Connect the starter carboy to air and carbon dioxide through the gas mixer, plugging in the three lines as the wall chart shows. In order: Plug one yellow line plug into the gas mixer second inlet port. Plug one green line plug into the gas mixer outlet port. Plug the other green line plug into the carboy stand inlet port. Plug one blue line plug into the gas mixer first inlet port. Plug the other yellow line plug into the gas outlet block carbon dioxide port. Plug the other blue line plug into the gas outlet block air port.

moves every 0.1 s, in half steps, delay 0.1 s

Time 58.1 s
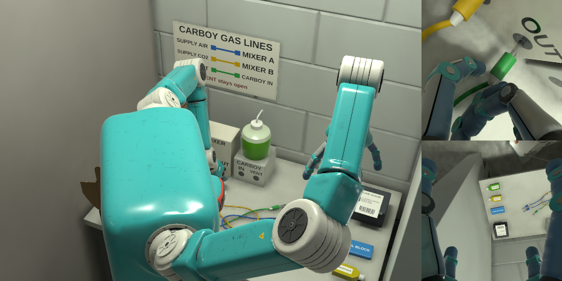C539 R561678448500600500484500599126t500427623i572500623m500572623r428500623e535659391 L500845625522586546536449578000t500477580i516500623m500506596r485500624e477734630

Li485500493r516500492
Li487500493r514500492
Li487500492r514500490
Li486500491r515500488
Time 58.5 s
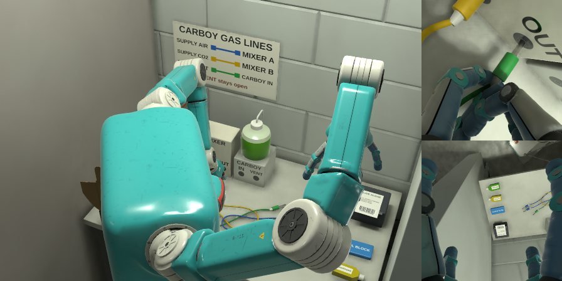C539 R561678448500600500484500599126t500427623i572500623m500572623r428500623e535659391 L500845625522586546536449578000t500477580i505500619m500506596r497500618e477734630

Li488500493r511500492
Li490500494r508500495
L498496501i490500494r507500495
Lr508500495
Li490500494r508500495
hold
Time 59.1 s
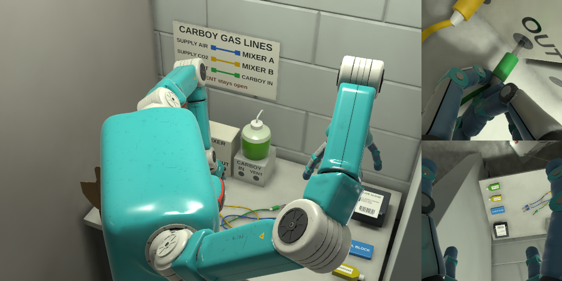C539 R561678448500600500484500599126t500427623i572500623m500572623r428500623e535659391 L500845625522586546536449578000t500477580i505500619m500506596r496500619e477734630

Li507500504r492500505
Li512500503r488500504
Lr488500503
Li510500501r490500501
Li508500501r492500501
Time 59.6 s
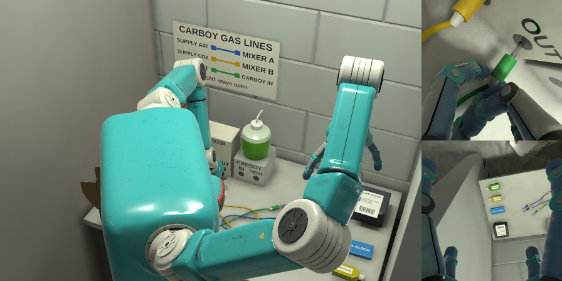C539 R561678448500600500484500599126t500427623i572500623m500572623r428500623e535659391 L500845625522586546536449578000t500477580i514500622m500506596r487500622e477734630

Li503500501r496500501
Lr499500501
Li499500500
Lr501500500
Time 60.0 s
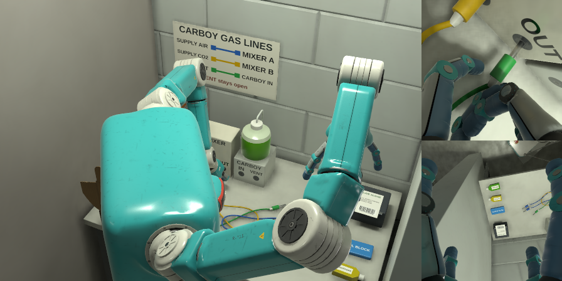C539 R561678448500600500484500599126t500427623i572500623m500572623r428500623e535659391 L500845625522586546536449578000t500477580i519500623m500506596r481500623e477734630

Lt500500505i499500500
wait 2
L499496498
L499496498501498502500
L499494498
L499494498
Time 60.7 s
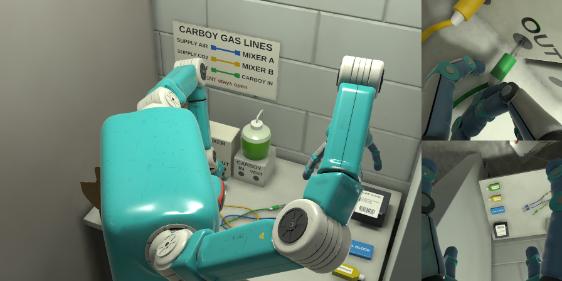C539 R561678448500600500484500599126t500427623i572500623m500572623r428500623e535659391 L500845625521586547536449578000t500477580i519500623m500506596r481500623e477734630

Lm500508488
hold
hold
Li489500498r511500498
Li486500494r515500494
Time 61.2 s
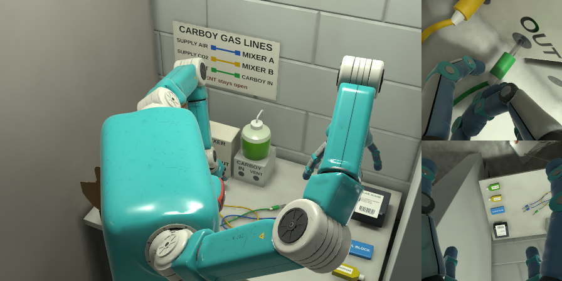C539 R561678448500600500484500599126t500427623i572500623m500572623r428500623e535659391 L500844625521586547536449578000t500477580i518500623m500506596r482500623e477734630

Li485500494r515500494
Li486500492r515500492
Li486500492r515500491
Li486500491r515500489
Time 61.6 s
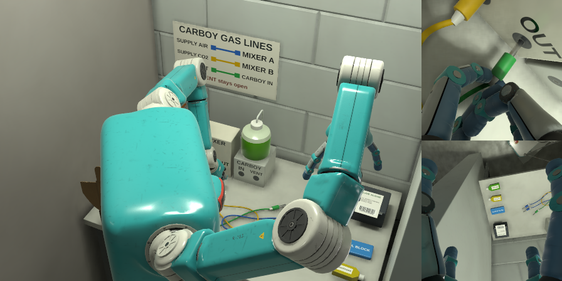C539 R561678448500600500484500599126t500427623i572500623m500572623r428500623e535659391 L500844625521586547536449578000t500477580i508500620m500506596r492500620e477734630

Lr515500490
hold
Li486500491
hold
hold
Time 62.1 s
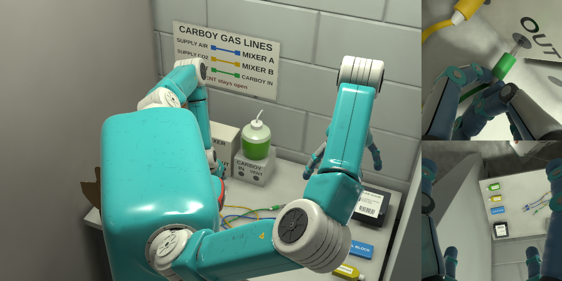C539 R561678448500600500484500599126t500427623i572500623m500572623r428500623e535659391 L500844625521586547536449578000t500477580i508500620m500506596r493500620e477734630

L498496501
L497494504
L502496512
L508496520
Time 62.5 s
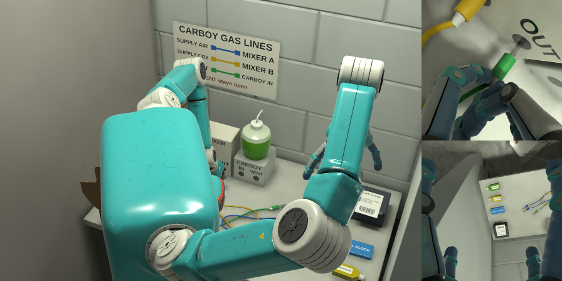C539 R561678448500600500484500599126t500427623i572500623m500572623r428500623e535659391 L499844625521586546536449578000t500477580i508500620m500506596r493500620e477733630

L512496528
L515496533
L514496531
L516494535
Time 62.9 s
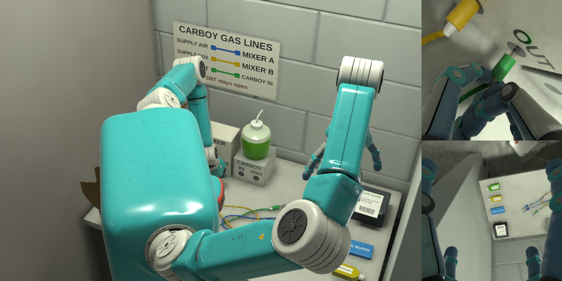C539 R561678448500600500484500599126t500427623i572500623m500572623r428500623e535659391 L501844628521587545536450579000t500477580i508500620m500506596r493500619e477732631

L516494535
L514494531
L510494524
hold
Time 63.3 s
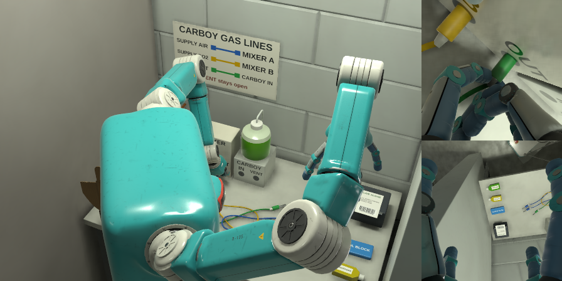C539 R561678448500600500484500599126t500427623i572500623m500572623r428500623e535659391 L502844630521587545536450579000t500477580i508500620m500506596r493500619e477732631

L506494512
L502494504
L499494498
L497494495
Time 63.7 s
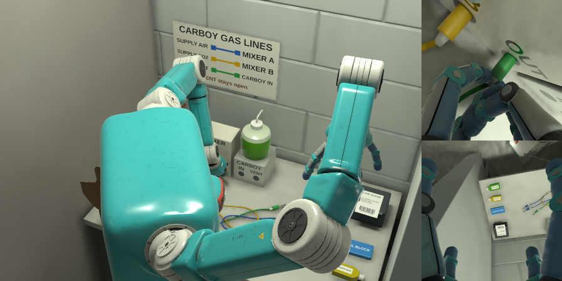C539 R561678448500600500484500599126t500427623i572500623m500572623r428500623e535659391 L502844630521586546536449578000t500477580i508500620m500506596r493500620e477732631

hold
L497496495
hold
hold
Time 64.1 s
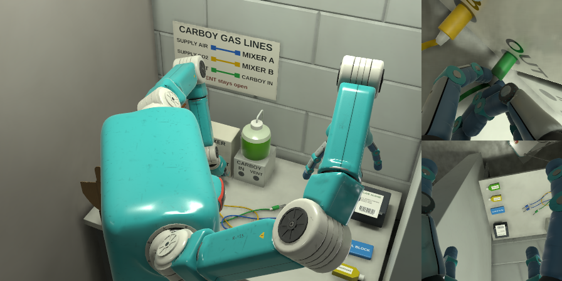C539 R561678448500600500484500599126t500427623i572500623m500572623r428500623e535659391 L501844630521586547536448578000t500477580i508500620m500506596r493500620e477732631

Li508500500r492500500
hold
Li508500499r492500499
Li509500500m500508487r490500501
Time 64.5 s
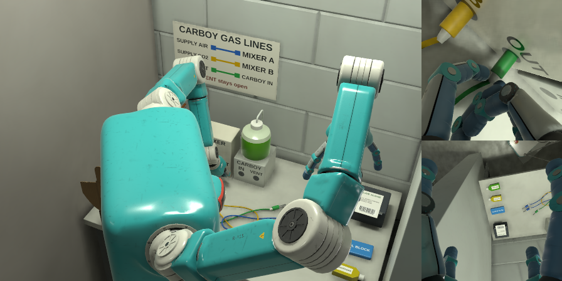C539 R561678448500600500484500599126t500427623i572500623m500572623r428500623e535659391 L501844629521586547536449578000t500477580i514500620m500506596r488500619e477732631

Li505500502r493500503
Li502500503r496500503
Lr500500503
hold
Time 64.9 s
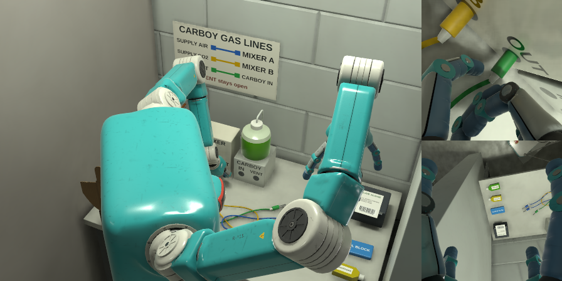C539 R561678448500600500484500599126t500427623i572500623m500572623r428500623e535659391 L501844629521586547536449578000t500477580i520500622m500506596r480500622e477732631

Li499500501
Li499500501
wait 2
L497488490500502500500
L496476479500504500500
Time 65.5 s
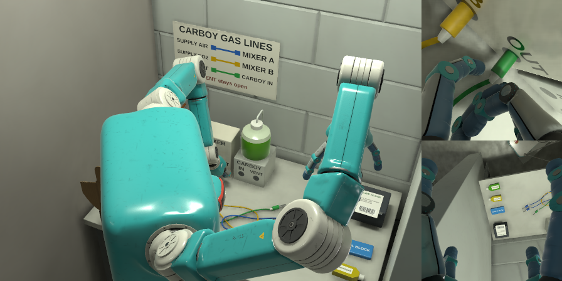C539 R561678448500600500484500599126t500427623i572500623m500572623r428500623e535659391 L501844629521586547536449578000t500477580i519500623m500506596r482500623e477732631

L501466468500512500500
L510464459500520500500
L527466448498526501500
L545470438498530501500
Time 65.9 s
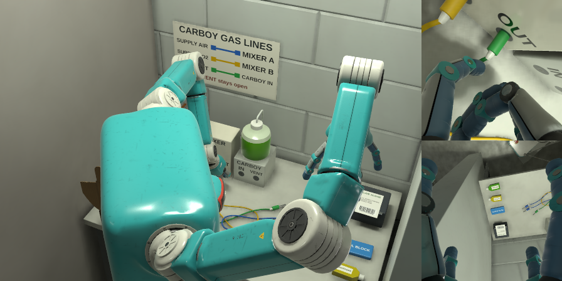C539 R561678448500600500484500599126t500427623i572500623m500572623r428500623e535659391 L502838623525586545542449575000t500477580i518500623m500506596r482500623e476729631

L563478436498532501500
L572488435498530501500e556506482
L578496437498530501500
L581504442499530503500
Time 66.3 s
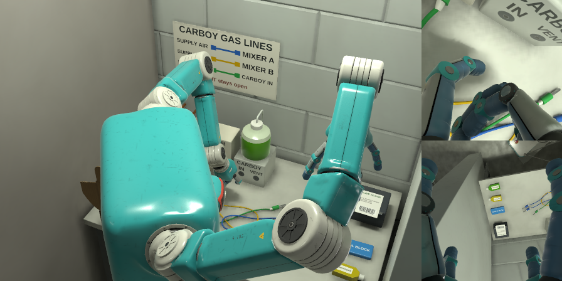C539 R561678448500600500484500599126t500427623i572500623m500572623r428500623e535659391 L517834607535587536561450562000t500477580i518500623m500506596r482500623e488729628

L579510448499530503500
L574514452498530501500
L566520459498528501500
L557524466498526501500
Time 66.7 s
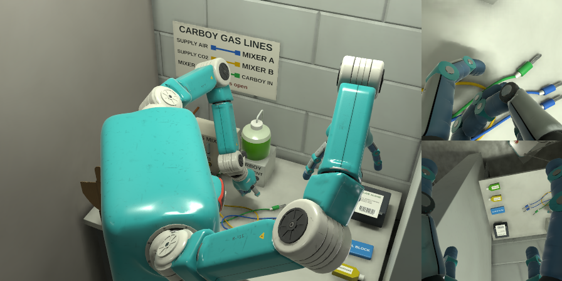C539 R561678448500600500484500599126t500427623i572500623m500572623r428500623e535659391 L533836597539588528573452549000t500477580i518500623m500506596r482500623e497732623

L543524475498524501500
L531524482498520501500
L519522488498512501500
L508518494
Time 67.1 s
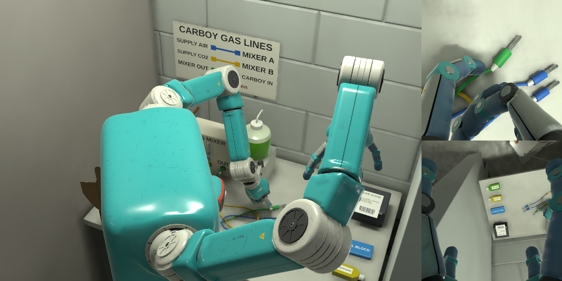C539 R561678448500600500484500599126t500427623i572500623m500572623r428500623e535659391 L544843590543588519581453535000t500477580i518500623m500506596r482500623e504736617

L501510497
hold
hold
hold
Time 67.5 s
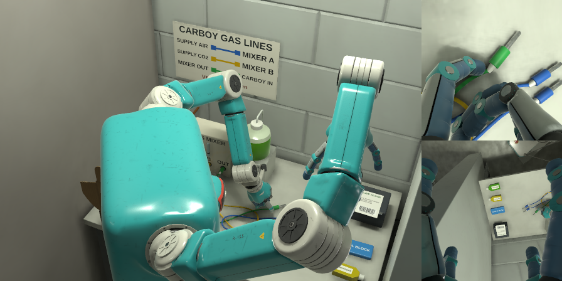C539 R561678448500600500484500599126t500427623i572500623m500572623r428500623e535659391 L544845590543588518582453534000t500477580i518500623m500506596r482500623e505738616

L510500506
L521506510
L525514509
L522522509501502497500
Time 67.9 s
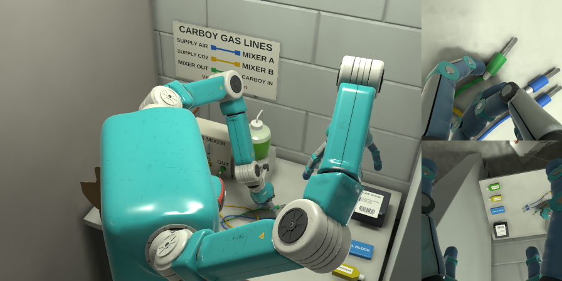C539 R561678448500600500484500599126t500427623i572500623m500572623r428500623e535659391 L547846591543588519581453534000t500477580i518500623m500506596r482500623e505738615

L513520504
L505514502
L500508500
hold
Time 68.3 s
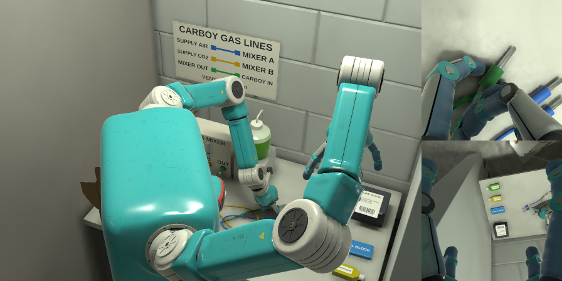C539 R561678448500600500484500599126t500427623i572500623m500572623r428500623e535659391 L550851592544588518581452534000t500477580i518500623m500506596r482500623e506741613

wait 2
Li489500498r511500498
Li486500494r514500494
Li485500494r515500494
Li484500491r516500491
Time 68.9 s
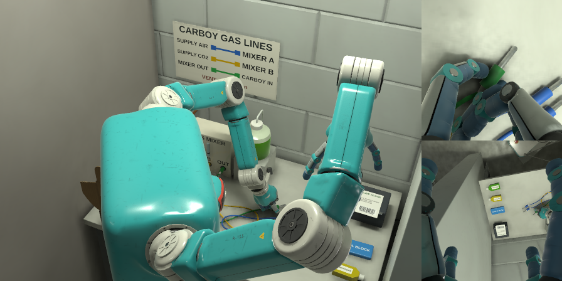C539 R561678448500600500484500599126t500427623i572500623m500572623r428500623e535659391 L550851592544588519581452534000t500477580i512500622m500506596r488500622e506742613

Li484500490r516500490
hold
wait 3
L497482499500498500500
L494466501500494500500
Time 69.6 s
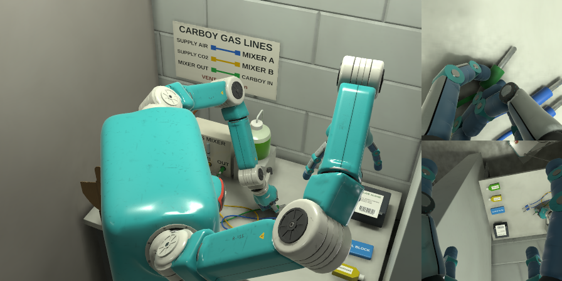C539 R561678448500600500484500599126t500427623i572500623m500572623r428500623e535659391 L550851592544588519581452534000t500477580i511500621m500506596r489500621e506742613

L483454502500486500500e500466513
L471446506500476500500
L452448511500470500500
L434456516498464501500
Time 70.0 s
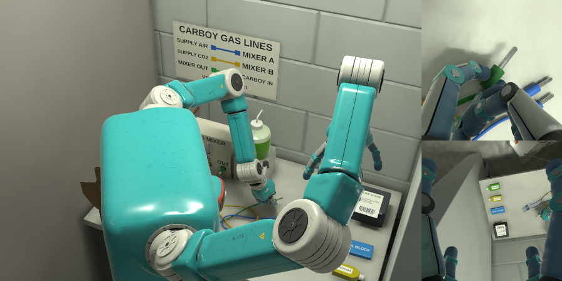C539 R561678448499600500484500599126t500427623i572500623m500572623r428500623e535659391 L547842593542588523577452542000t500477580i511500621m500506596r489500621e506735616

L422470523499462503500
L418480529501462502500
L418494533500462500500
L424504540500464500500
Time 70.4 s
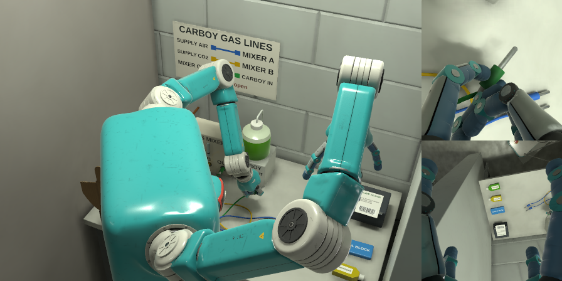C539 R561678448499600500484500599126t500427623i572500623m500572623r428500623e535659391 L531835598533588533563453562000t500477580i511500621m500506596r489500621e497732623

L436512547500464500500
L452518547500466500500
L470520547501472502500
L488518542500480500500
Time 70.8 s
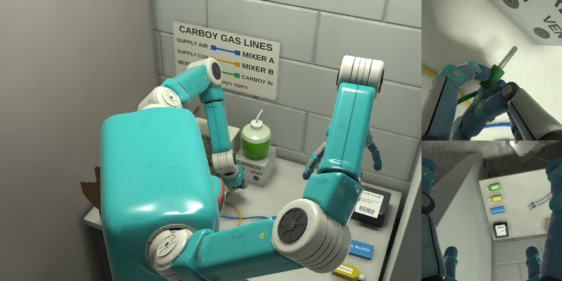C539 R561678448500600500484500599126t500427623i572500623m500572623r428500623e535659391 L517838608524588540544453577000t500477580i511500621m500506596r489500621e488733627

L500514534500490500500
L503510523500496500500
L502504512
hold
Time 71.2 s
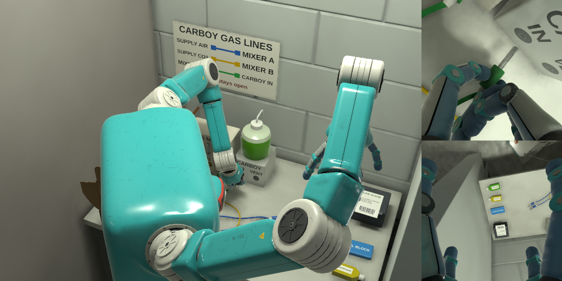C539 R561678448500600500484500599126t500427623i572500623m500572623r428500623e535659391 L516842616519588543536453581000t500477580i511500621m500506596r489500621e487734627

hold
L499496498
L500496500
L503500505504502498500
L504504512505502497500
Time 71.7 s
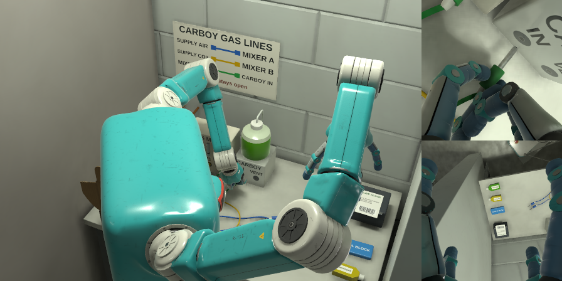C539 R561678448500600500484500599126t500427623i572500623m500572623r428500623e535659391 L516842616520588543536453580000t500477580i511500621m500506596r489500621e486734627

L504504512504502498500
L504500512
L504498512
L506496515e506494499
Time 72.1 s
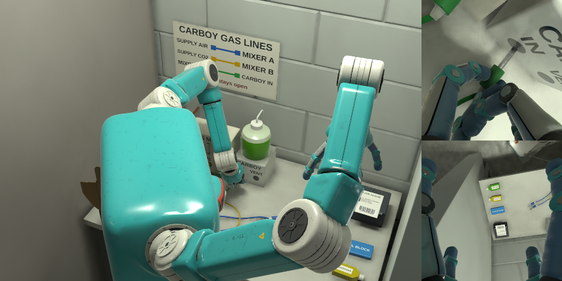C539 R561678448500600500484500599126t500427623i572500623m500572623r428500623e535659391 L517843619521587544537451579000t500477580i511500621m500506596r489500621e487735627

L507496514
L507498514
L505498513
L506496515
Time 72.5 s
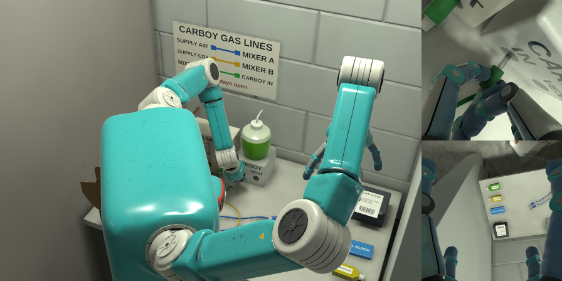C539 R561678448500600500484500599126t500427623i572500623m500572623r428500623e535659391 L518843622521587544537451579000t500477580i511500621m500506596r489500621e487733627

hold
hold
hold
hold
Li501500498r499500498
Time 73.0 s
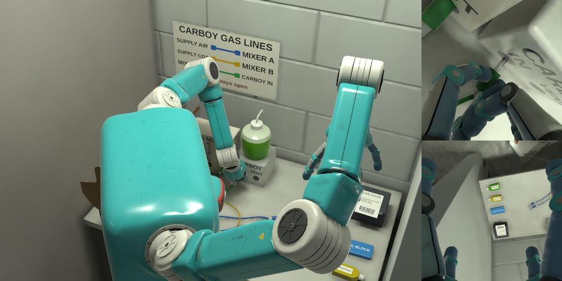C539 R561678448500600500484500599126t500427623i572500623m500572623r428500623e535659391 L519843623521587544537451579000t500477580i510500620m500506596r491500620e487733627

Li508500499r492500499
hold
Li508500499r492500499
Li507500501r492500501
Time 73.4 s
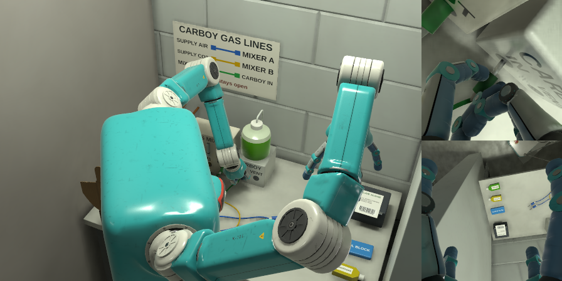C539 R561678448500600500484500599126t500427623i572500623m500572623r428500623e535659391 L519843623521587545537451579000t500477580i515500619m500506596r486500619e487733627

Li503500503r496500503
Li499500503r500500503
Li498500502r502500502
Li498500502r502500502
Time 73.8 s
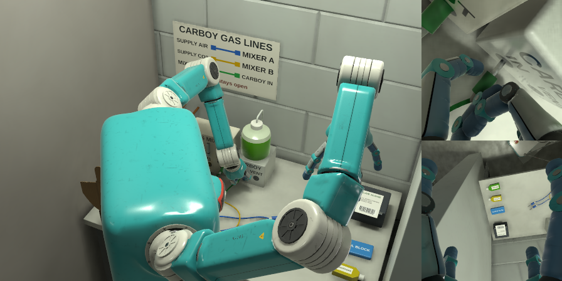C539 R561678448500600500484500599126t500427623i572500623m500572623r428500623e535659391 L519843623521587545537451579000t500477579i520500621m500506596r480500621e487733627

hold
hold
hold
L494502489502500499500t500500505
L489504479504500498500
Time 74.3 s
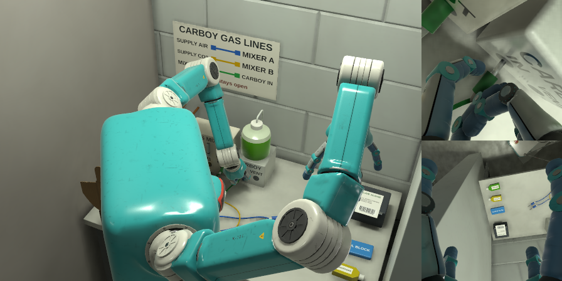C539 R561678448500600500484500599126t500427623i572500623m500572623r428500623e535659391 L519843623521587544537451579000t500477580i518500623m500506596r482500623e487733627

L486506473504498498500
L487504475504498498500
L491502482
hold
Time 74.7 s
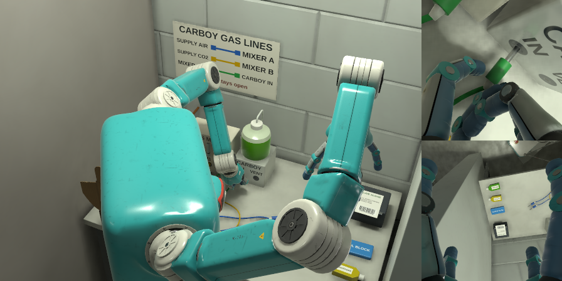C539 R561678448500600500484500599126t500427623i572500623m500572623r428500623e535659391 L517844618522586547536448578000t500477579i518500623m500506596r482500623e488736626

hold
hold
Li492500500r508500500
Li485500494r514500495
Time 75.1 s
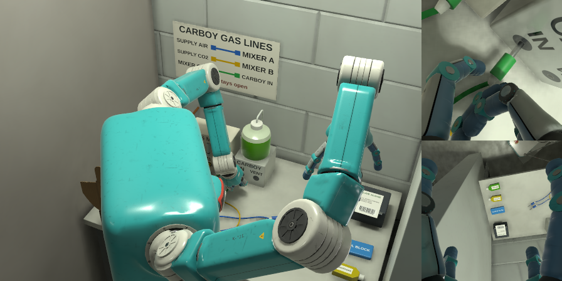C539 R561678448500600500484500599126t500427623i572500623m500572623r428500623e535659391 L516844617522586547535448578000t500477580i517500623m500506596r483500623e488737626

Li485500493r515500494
Li485500491r515500492
Li485500491r515500491
Li485500489r516500489
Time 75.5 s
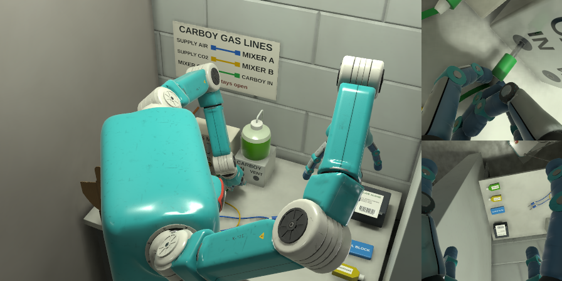C539 R561678448500600500484500599126t500427623i572500623m500572623r428500623e535659391 L516844617522586547535448578000t500477580i508500620m500506596r492500620e488737626

hold
Lr515500490
hold
hold
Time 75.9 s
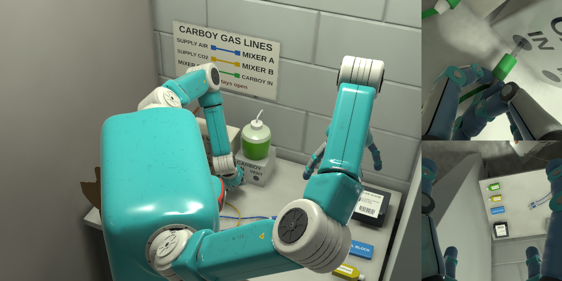C539 R561678448500600500484500599126t500427623i572500623m500572623r428500623e535659391 L516844617522586547536448578000t500477579i507500619m500506596r492500620e488737626

hold
L498494501
L501492502
L506494511
L508496520
